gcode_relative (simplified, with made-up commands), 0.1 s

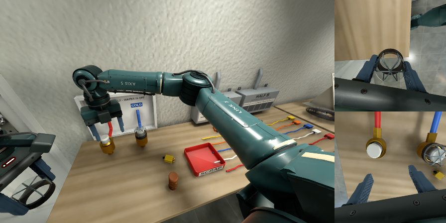R 491 9 163, 0 0 -100, 13 -99 0, 75. L 344 167 178, 0 -1 -100, -89 45 0, 53. Base. Head -27 32. Camera 109 -41 458, 76 -38 -53, -45 -89 0

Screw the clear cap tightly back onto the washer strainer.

T1 G91 G1 X-18.3 Y-14.4 Z-0.2
T2 G91 G1 X0.0 Y0.0 Z0.0 A0.0 B0.0 C0.0 S47.0
